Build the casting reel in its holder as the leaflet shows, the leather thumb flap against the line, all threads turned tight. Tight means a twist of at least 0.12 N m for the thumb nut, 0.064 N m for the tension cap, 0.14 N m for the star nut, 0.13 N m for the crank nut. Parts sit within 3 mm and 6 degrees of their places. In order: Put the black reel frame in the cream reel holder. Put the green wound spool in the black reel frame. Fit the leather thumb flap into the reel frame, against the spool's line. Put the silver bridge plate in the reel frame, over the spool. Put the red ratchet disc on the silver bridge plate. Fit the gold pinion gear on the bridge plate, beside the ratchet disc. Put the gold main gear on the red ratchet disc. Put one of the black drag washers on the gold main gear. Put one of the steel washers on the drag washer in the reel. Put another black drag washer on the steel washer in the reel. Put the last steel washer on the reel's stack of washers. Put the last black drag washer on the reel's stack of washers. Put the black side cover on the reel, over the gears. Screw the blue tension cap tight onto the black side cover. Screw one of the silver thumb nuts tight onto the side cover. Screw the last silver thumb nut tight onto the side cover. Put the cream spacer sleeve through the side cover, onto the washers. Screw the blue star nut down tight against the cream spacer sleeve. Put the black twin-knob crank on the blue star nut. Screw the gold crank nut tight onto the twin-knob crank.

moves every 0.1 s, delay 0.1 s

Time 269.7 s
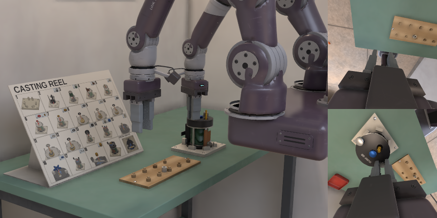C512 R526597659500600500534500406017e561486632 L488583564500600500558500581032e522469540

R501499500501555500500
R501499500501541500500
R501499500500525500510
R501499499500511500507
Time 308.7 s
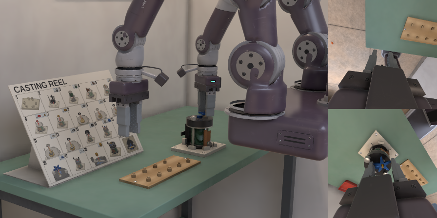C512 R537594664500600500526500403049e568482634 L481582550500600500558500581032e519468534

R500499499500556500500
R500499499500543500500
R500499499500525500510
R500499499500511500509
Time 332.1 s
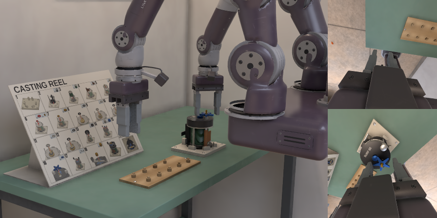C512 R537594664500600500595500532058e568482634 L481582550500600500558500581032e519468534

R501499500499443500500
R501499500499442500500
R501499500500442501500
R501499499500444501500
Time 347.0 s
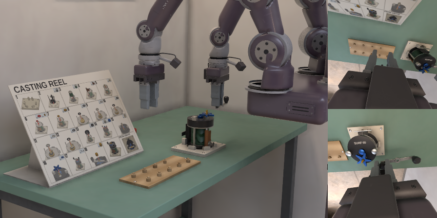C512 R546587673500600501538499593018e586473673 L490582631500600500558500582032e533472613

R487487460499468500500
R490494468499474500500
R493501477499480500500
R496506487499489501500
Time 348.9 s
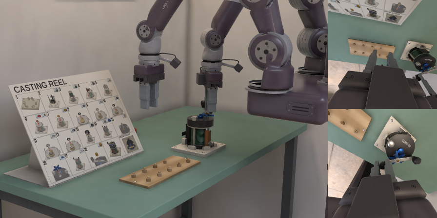C512 R539589652500600500481500598018e581477662 L490582631500600500558500582032e533472613

hold
R501501500
R501503500
R501504500
R501503500
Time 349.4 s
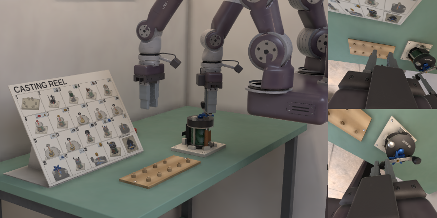C512 R539589652500600500481500598018e581477662 L490582631500600500558500582032e533472613

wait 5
R502500500
hold
hold
hold
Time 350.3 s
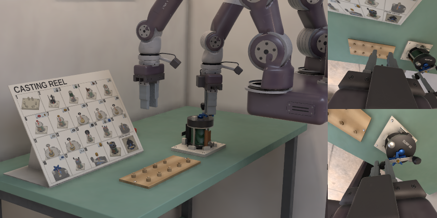C512 R539591652500600500481500598018e580478662 L490582631500600500558500582032e533472613

R502500500500500500514
hold
hold
hold
R501495501
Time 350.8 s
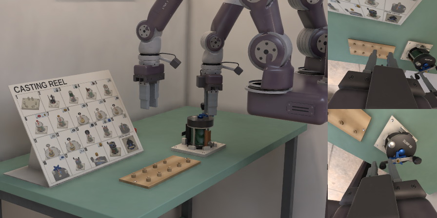C512 R539591652500600500481500598032e580478662 L490582631500600500558500582032e533472613

R501489501
R501482507500496500500
R501477517500490500500
R500478533500486500500
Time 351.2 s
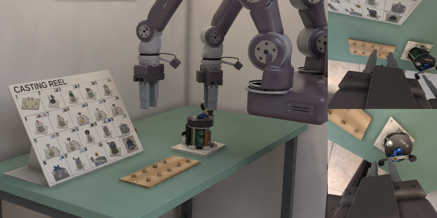C512 R539586654500600500477500597032e582475663 L490582631500600500558500582032e533472613

R498484550500483500500
R497492560500481500500
R498497564500480500500
R498501564500479500500
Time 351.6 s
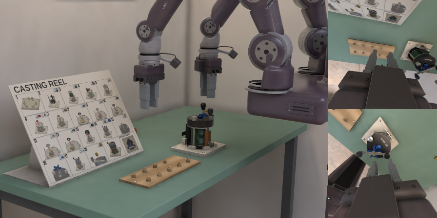C512 R538580675500600499454501589032e585472673 L490582631500600500558500582032e533473613

R498505564501479500500
R498509562501479501500
R497513562501479501500
R497518561501479501500
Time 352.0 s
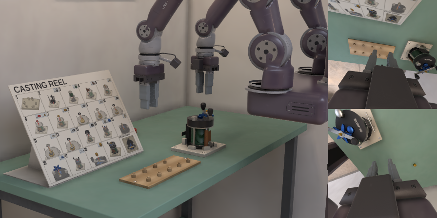C512 R537583701500600498429501571032e583474686 L490582631500600500558500582032e533472613

R498522560501479500500
R498526559501479500500
R498529556502480501500
R498532555502480501500
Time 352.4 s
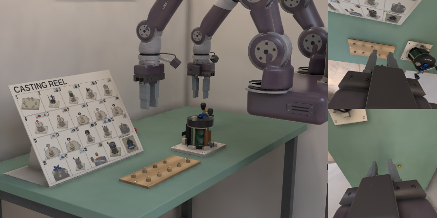C512 R536592726501600498412501547032e578484701 L490582631500600500558500582032e534472613

R498534554501480501500
R498534550501481501500
R498533545501482501500
R498530537501485501500
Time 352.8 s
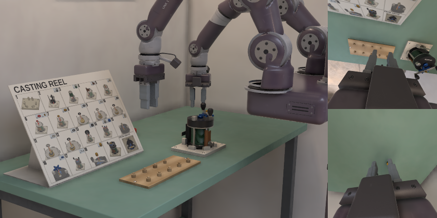C512 R535606747500600499402501521032e575499715 L490582631500600500558500582032e534472613

R499528527501490501500
R500522515501494501500
R501516506
R501509501
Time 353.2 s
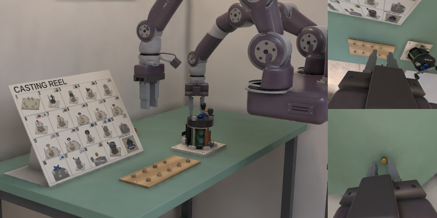C512 R534617757500600499400500507032e574513723 L490582631500600500558500582032e534472613

hold
hold
R500500499501500500500
hold
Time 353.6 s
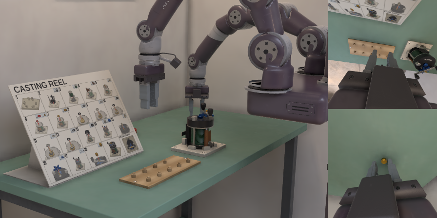C512 R534618758500600499400500507032e573515724 L490582631500600500558500582032e534472613

hold
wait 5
R500498499
hold
hold
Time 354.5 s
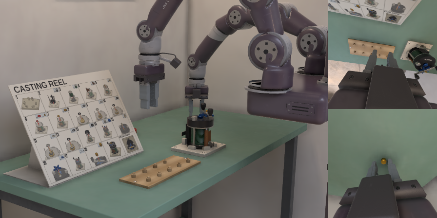C512 R534618757500600500400500507032e573515723 L490582631500600500558500582032e534472613

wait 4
R500502500500492500500
R499505501500484500500
R499510502500481500500
R500513502500484501500
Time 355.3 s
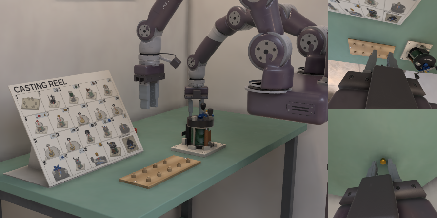C512 R534620758500600500400500496032e573516723 L490582631500600500558500582032e534472613

R500513500500491501500
R500510500500497500482
R501505499
hold
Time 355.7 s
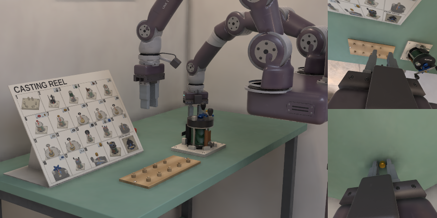C512 R533625758500600499402500481017e572521724 L490582631500600500558500582032e534472613

R501501499500500501495
hold
hold
B499501500
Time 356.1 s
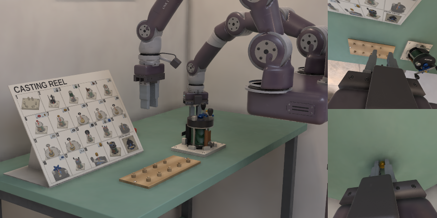C512 R533625758499600500402499481017e572521724 L490582631500600500558500582032e534472613

B491504500
B477509500
B464514500
B458516500
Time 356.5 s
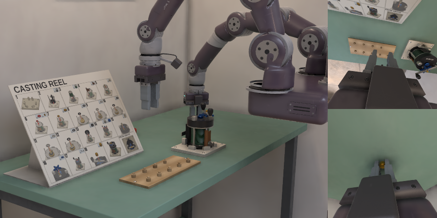C512 R534625756499600500402499481017e575520721 L492582628500600499558500582032e536472609

B461515500
B472511500
B487505500
hold
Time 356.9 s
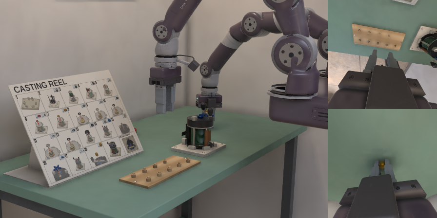C512 R546624739499600500402499481017e584521707 L503581612500600501558500582032e545472595

hold
hold
R503501498500500500500
hold
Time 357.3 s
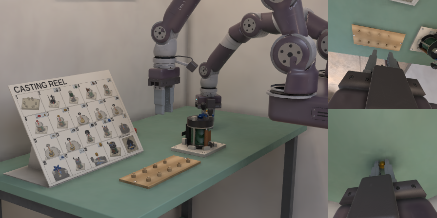C512 R545625741500600499402500481017e584521707 L502582614500600500558500582032e545473595

hold
hold
R501493499500499500500
R500486496500497500500
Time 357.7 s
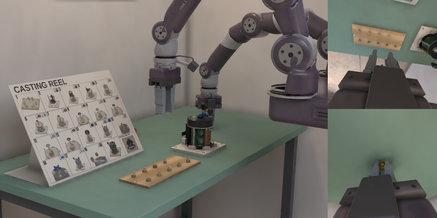C512 R545625741499600500402500481017e584521706 L502582613500600500558500582032e546472595

R499474487500492500500
R499466476500487500500
R498458465500484500500
R498455458500484500500
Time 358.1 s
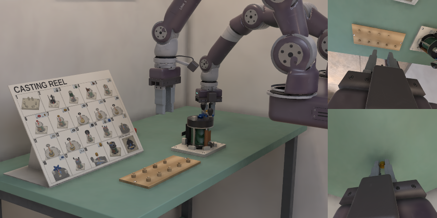C512 R544616736499600501404499471017e584511703 L502582613500600500558500582032e546472595

R497455454499483500500
R497457451499482499500
R497462449499481499500
R496465447499480499500
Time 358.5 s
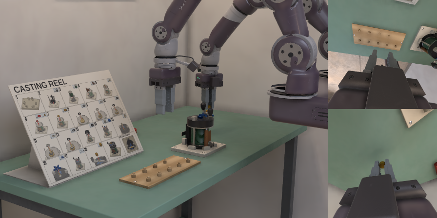C512 R543598717499600501414500448017e586493690 L502582613500600500558500582032e546472595

R496469444499480500500
R496474442499480500500
R496480439499480500500
R496486439499481499500
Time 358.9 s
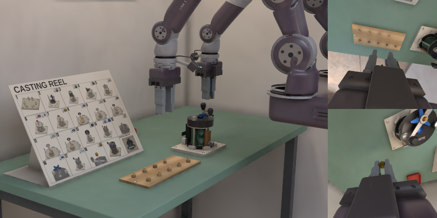C512 R540586695499600501433500426017e589481676 L502582613500600500558500582032e546472595

R496493442499482499500
R496499449499484500500
R497506460499488500500
R499511472499492500500
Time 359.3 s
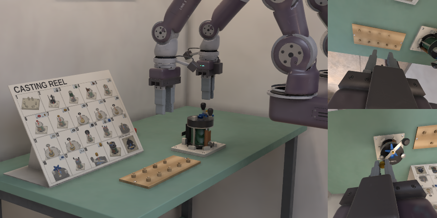C512 R538582671500600501454501411017e589478663 L502582613500600500558500582032e545472595

R500512484499495500500
R500510494
R501505499
hold
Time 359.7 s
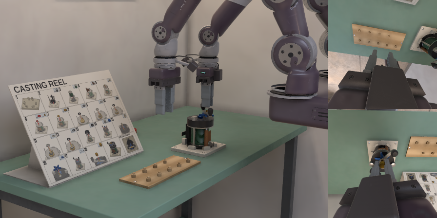C512 R537587663500600500461500408017e586481660 L502582613500600500558500582032e545472595

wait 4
R501499501
hold
hold
hold
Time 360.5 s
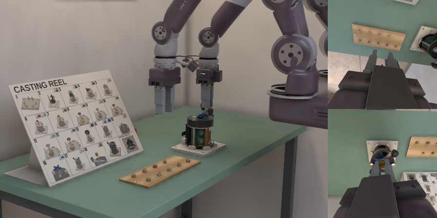C512 R537588663500600500461500408017e586481660 L502582613500600500558500582032e545472595

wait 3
R501503500
R501507500
R501508500
R501507500
hold
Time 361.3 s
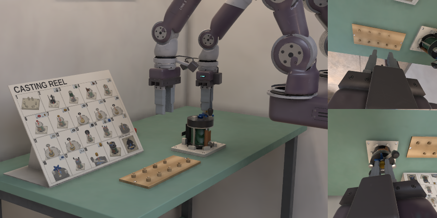C512 R537590663500600500461500408017e585482660 L502582613500600500558500582032e545472595

R501501499500500501500
hold
hold
R501501500500524500500
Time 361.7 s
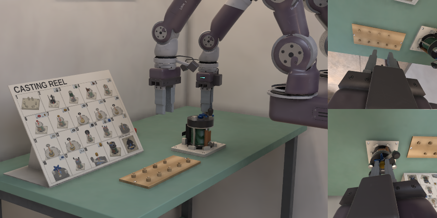C512 R537591664499600500461500408017e585483660 L502582613500600500558500582032e545472595

R501501499500549500500
R501501499500560500500
R501501499500561500500
R501501500500561500500
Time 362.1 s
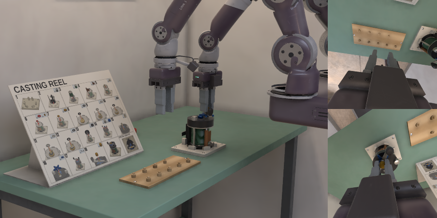C512 R537591663500600500419500442017e585483660 L502582613500600500558500582032e545472595

R501501500500561500500
R501501499500562500500
R501501499500561500500
R500501500500560500500
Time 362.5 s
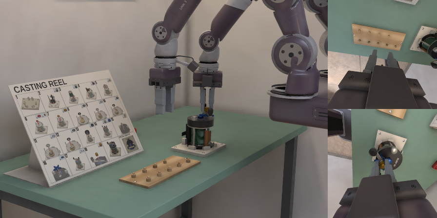C512 R537591664499600500403499525017e585483660 L502582613500600500558500582032e545472595

R500501500500561500500
R500501500500561500500
R500501500500562500500
R500501500500561500500
